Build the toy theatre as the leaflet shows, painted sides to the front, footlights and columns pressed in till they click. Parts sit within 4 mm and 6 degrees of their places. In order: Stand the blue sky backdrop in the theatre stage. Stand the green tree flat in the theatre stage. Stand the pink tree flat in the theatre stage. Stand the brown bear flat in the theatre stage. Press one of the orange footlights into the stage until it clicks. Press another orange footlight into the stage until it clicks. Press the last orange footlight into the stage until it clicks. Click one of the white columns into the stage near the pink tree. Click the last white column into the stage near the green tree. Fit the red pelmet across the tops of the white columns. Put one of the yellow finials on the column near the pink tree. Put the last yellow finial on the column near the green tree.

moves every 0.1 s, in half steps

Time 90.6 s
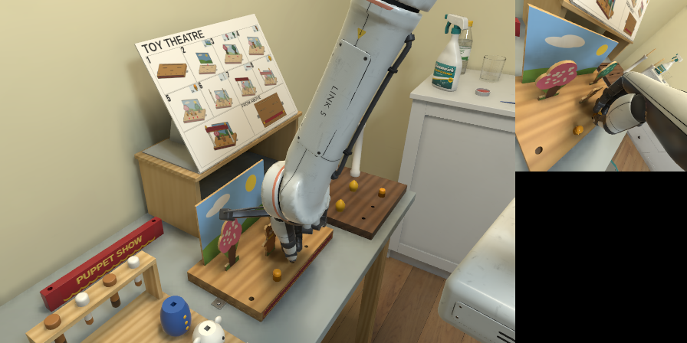C530 R509642413508599508509491599003t521554676i533576678m508580677r486561580l469559572e550488367

Rt499512496
Rt500514496i499496499m500491496
Rt500515495m500490496
hold
Ri499496498
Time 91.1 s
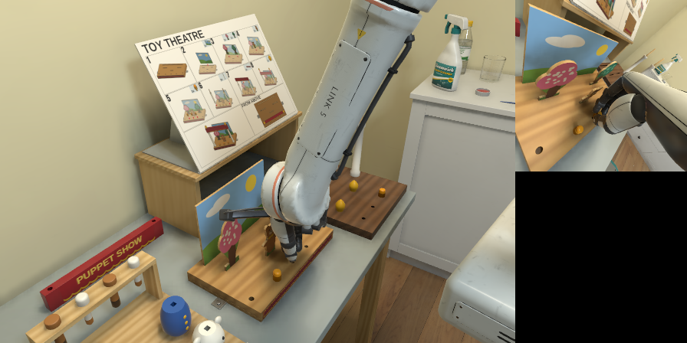C530 R509642413508599509509491599002t521554676i533576678m508580678r486561580l469559572e550488367

hold
R504494501
R503482500
R503482500
R503492500
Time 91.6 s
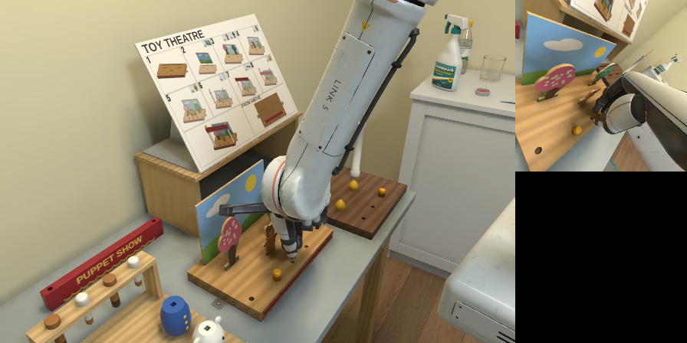C530 R509640413508599508509491599002t521554676i533576677m508580678r486561580l469559572e552486367

hold
hold
hold
R501500499
R503504497
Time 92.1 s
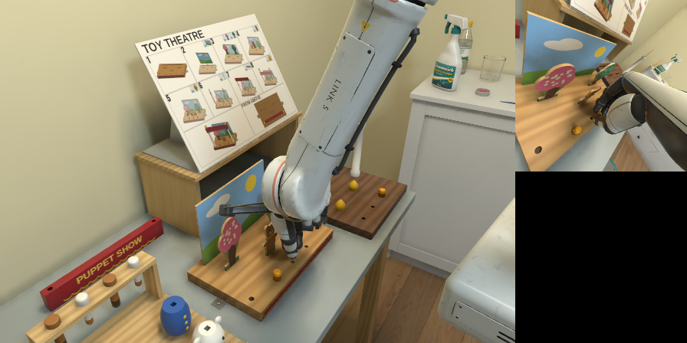C530 R509640413508599508509491599002t521554676i533576677m508580678r486561580l469559572e551486367

R503508497
R503510500
R501512501
R501510501
R503506500
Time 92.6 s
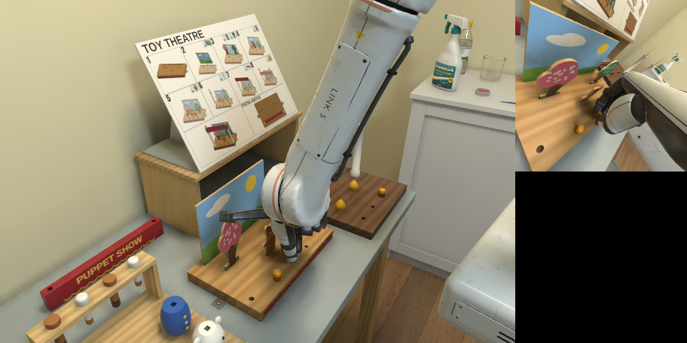C530 R509643413508599508509491599002t521554676i533576677m508580678r486561580l469559572e549488367

R503506500
hold
hold
hold
R504506501t500516494m500488494
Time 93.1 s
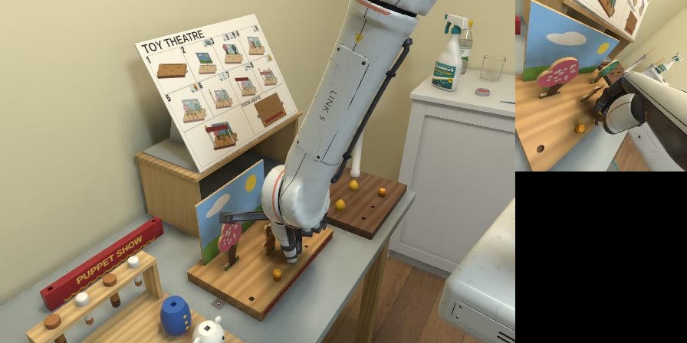C530 R509643413508599508509491599002t521554676i533576677m508580678r486561580l469559572e549489367

R504512501t500518494i499495498
R503518500
R503520500m499487494
R503516500
R504514501t503519494i498493498m499490496
hold
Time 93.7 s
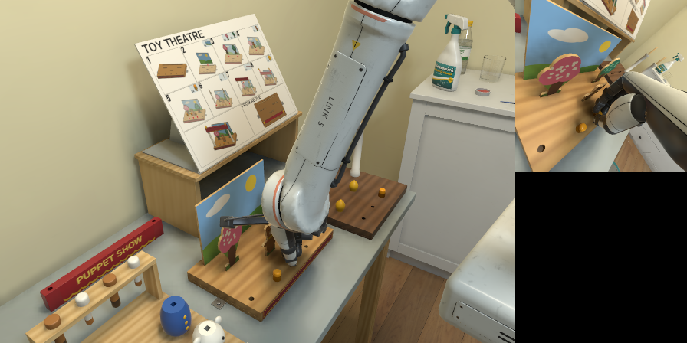C530 R509645413508599509509491599001t520555676i533575677m508581678r486561580l469559572e547490367

hold
R506504500
R506496500
R504494501
R504494501
Rt502516494m500490496
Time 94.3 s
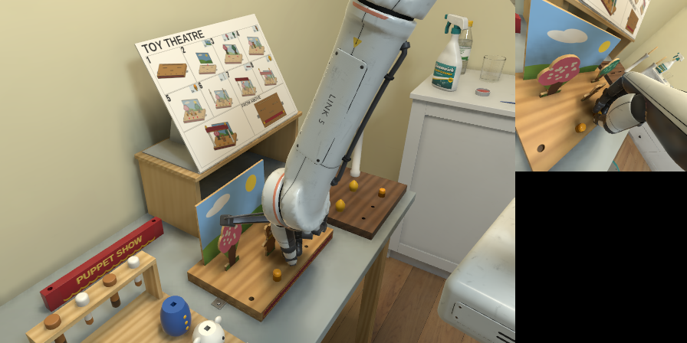C530 R509645413508599508509491599002t521555676i533576678m508581678r486561580l469559572e548489367

Rt502518493i498492496m500489495
hold
Ri498492497
Rt501514495i499494498m500492496
Rt500505499i499498500m500497499
Rt500499500i500501500m500501500
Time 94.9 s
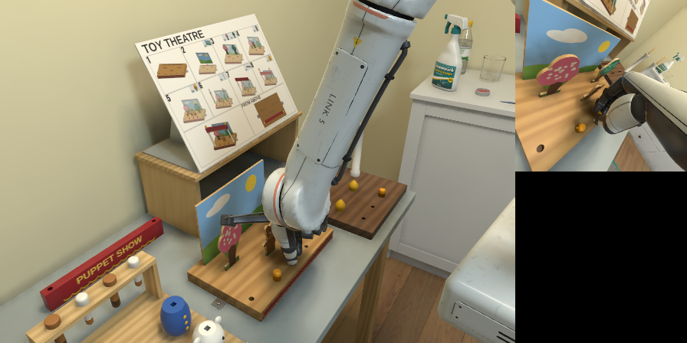C530 R509645413508599508509491599003t521554676i534576678m509581679r486561580l469559572e548489367

Rt500499500
Rt500499500i500502500m500502500
Rt500498500i500502500m500502500
Rt500495500i500508500m500506500r500499502l500499502
Rt500491500i501513500m500508499r500498506l500500504
Rt500493500i500511500m500505499r500498505l501497507
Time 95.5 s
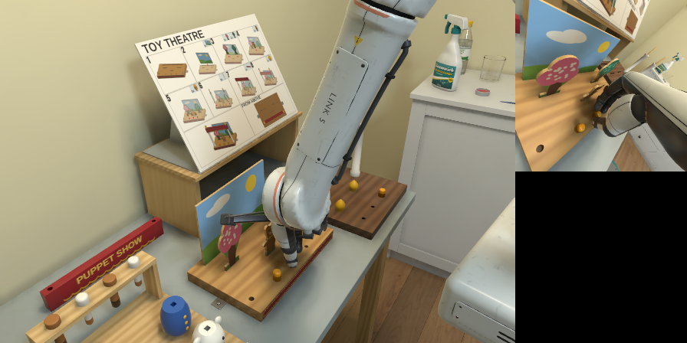C530 R509644413508599508509491599017t521548677i534585678m509588678r486560582l468559574e548489367

Ri500505500r500498509l501499504
R503498500i499500500m500499500l501497506
R501490501r500499507l501499505
R504482504r500500503l501498504
R513470512r500500502l501500502
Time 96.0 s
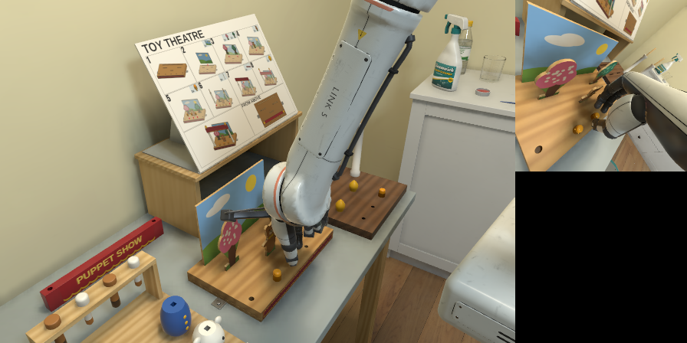C530 R509642413508599508509491599024t521544677i533589678m509589678r486557593l470555583e550488367

R527464524t500498500i500502500m500502500r500500501l500500502
R545464543l500500501
R560470559
R563474570503498500500
R556474575506496503500
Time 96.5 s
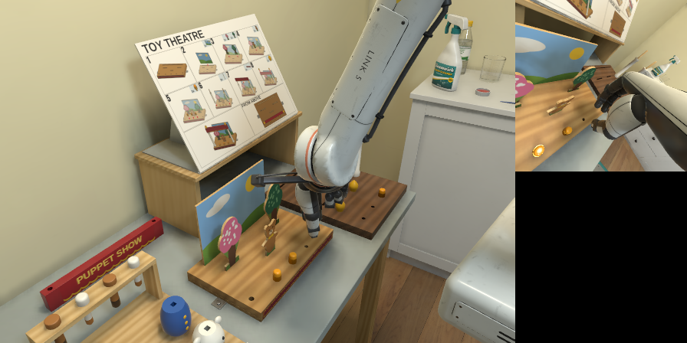C530 R523633428508599509508491599028t521542677i533591678m509591678r486557594l469555584e562480373

R535474580510490504500
R511472586516484503500
R486468587520478505500
R470464586524474506500
R464462581525470509500
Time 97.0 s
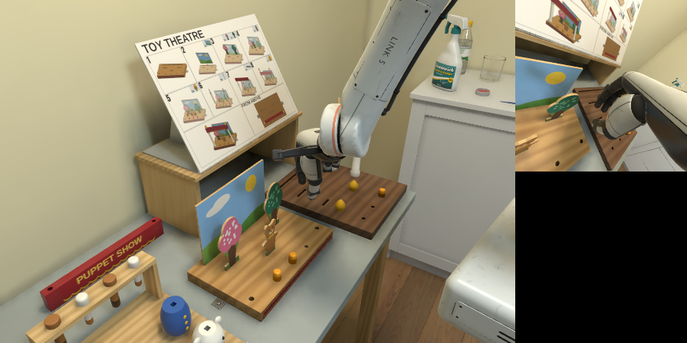C530 R521625452501597524489476597028t521542677i533591678m509591678r486557594l469555584e569478380

R463464574523468507500
R462462568522468509500
R463464561520468507500
R469468553517466508500
R473472545516464506500
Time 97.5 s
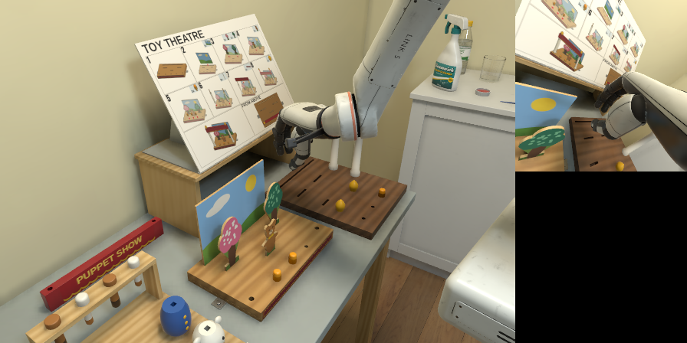C530 R511617469488592537464462585028t521542677i533591678m509591678r486557594l470555584e573479388

R476474535514464505500
R480478528512464505500
R485484519510462504500
R493490510507462501500
R502496504506462500500
